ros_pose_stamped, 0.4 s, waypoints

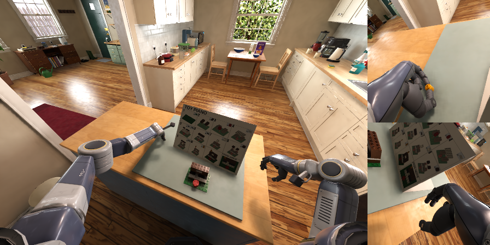R 380 -394 1014, 0 1 -100, 95 30 0, 40, tips 15 19 124, 24 74 125, 6 75 125, -10 40 66, -22 39 60. L 719 136 881, 7 -18 -98, -93 -37 0, 3, tips 18 -33 106, 18 -59 108, 6 -44 70, -9 -40 62, -21 -40 56. Base. Camera 118 -2 1554, 75 -1 -66, -1 -100 0
right_pose: {position: {x: 0.3800, y: -0.3943, z: 1.0142}, orientation: {x: -0.593, y: -0.805, z: -0.002, w: 0.002}}
right_gripper: {position: 0.0405}
right_thumb: {thumb_x: 0.0149, thumb_y: 0.0190, thumb_z: 0.1245}
right_index: {index_x: 0.0238, index_y: 0.0743, index_z: 0.1254}
right_middle: {middle_x: 0.0059, middle_y: 0.0748, middle_z: 0.1249}
right_ring: {ring_x: -0.0098, ring_y: 0.0402, ring_z: 0.0661}
right_little: {little_x: -0.0215, little_y: 0.0392, little_z: 0.0598}
left_pose: {position: {x: 0.7192, y: 0.1356, z: 0.8814}, orientation: {x: 0.824, y: -0.558, z: 0.082, w: 0.054}}
left_gripper: {position: 0.0033}
left_thumb: {thumb_x: 0.0177, thumb_y: -0.0329, thumb_z: 0.1059}
left_index: {index_x: 0.0182, index_y: -0.0588, index_z: 0.1078}
left_middle: {middle_x: 0.0065, middle_y: -0.0437, middle_z: 0.0705}
left_ring: {ring_x: -0.0095, ring_y: -0.0403, ring_z: 0.0625}
left_little: {little_x: -0.0214, little_y: -0.0396, little_z: 0.0563}
base: {forward: 0.0000, left: 0.0000, turn_left: 0.000}

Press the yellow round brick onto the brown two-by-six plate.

right_pose: {position: {x: 0.3799, y: -0.3941, z: 1.0143}, orientation: {x: -0.593, y: -0.805, z: -0.002, w: 0.002}}
right_gripper: {position: 0.0403}
right_thumb: {thumb_x: 0.0148, thumb_y: 0.0192, thumb_z: 0.1245}
right_index: {index_x: 0.0233, index_y: 0.0748, index_z: 0.1254}
right_middle: {middle_x: 0.0058, middle_y: 0.0749, middle_z: 0.1248}
right_ring: {ring_x: -0.0098, ring_y: 0.0403, ring_z: 0.0661}
right_little: {little_x: -0.0213, little_y: 0.0392, little_z: 0.0598}
left_pose: {position: {x: 0.7190, y: 0.1359, z: 0.9120}, orientation: {x: 0.824, y: -0.558, z: 0.081, w: 0.055}}
left_gripper: {position: 0.0000}
left_thumb: {thumb_x: 0.0187, thumb_y: -0.0466, thumb_z: 0.0988}
left_index: {index_x: 0.0212, index_y: -0.0446, index_z: 0.0997}
left_middle: {middle_x: 0.0065, middle_y: -0.0437, middle_z: 0.0655}
left_ring: {ring_x: -0.0099, ring_y: -0.0404, ring_z: 0.0582}
left_little: {little_x: -0.0206, little_y: -0.0406, little_z: 0.0535}
